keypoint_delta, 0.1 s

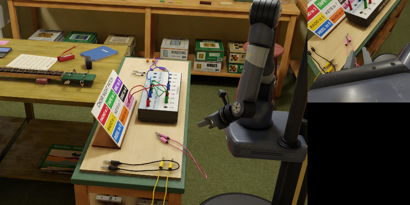R 221 861 1354, -54 64 55, 71 0 70, 24. Base. Camera 998, 1 49 87, 100 -2 0

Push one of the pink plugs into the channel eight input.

R444505498502500502502500502 B500500500
